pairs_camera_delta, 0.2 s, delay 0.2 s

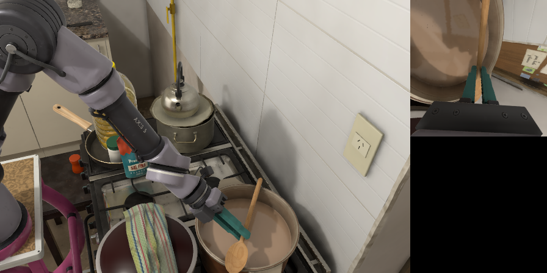R 89 234 863, 70 67 25, 64 -42 -64, 10. Camera 1803, 1 -76 -65

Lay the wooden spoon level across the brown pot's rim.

position x=+0 y=+5 z=+4 grip=-10
